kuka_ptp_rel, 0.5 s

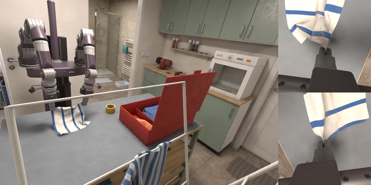R joints -9 43 14 97 1 27 -82, 464 -127 962, -2 0 -100, 100 0 -2, 2. L joints -10 43 20 92 25 28 -102, 463 72 954, -3 -20 -98, -100 0 4, 2. Torso joints 819. Base. Camera 1373 -227 1462, -70 61 -38, 61 78 13

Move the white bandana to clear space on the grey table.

R: PTP_REL {A1 -0.37, A2 0.16, A3 2.30, A4 2.28, A5 0.92, A6 -3.86, A7 -0.45}
R: GRIP(4.3)
L: PTP_REL {A1 -0.99, A2 -0.03, A3 2.04, A4 1.85, A5 0.59, A6 -2.75, A7 -0.54}
L: GRIP(0.0)
